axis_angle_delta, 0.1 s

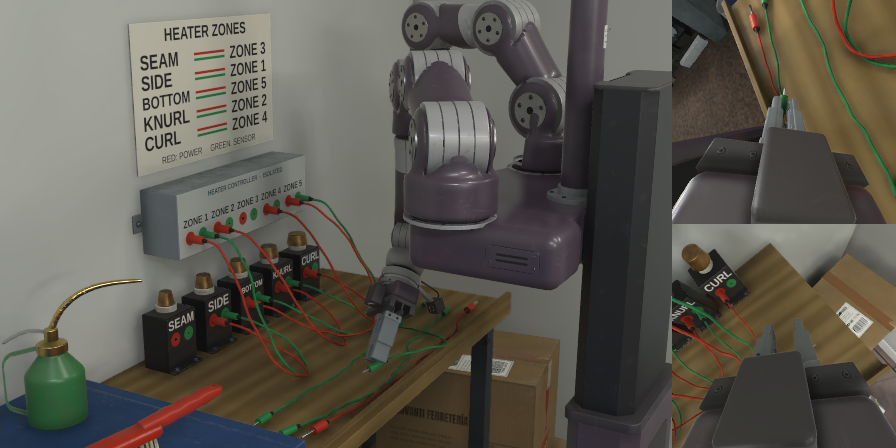R 389 -302 153, 62 -32 -72, -46 -89 -1, 28. L 245 67 54, -6 67 -74, 74 -47 -48, 9. Base. Camera -485 1351 680, 52 -82 -26, -85 -53 -1

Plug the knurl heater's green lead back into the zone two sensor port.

right position: 0.0 0.0 0.0
left position: 2.2 -0.1 2.7; rotation: -0.05 -0.61 -0.79 6.7; gripper: 0.0
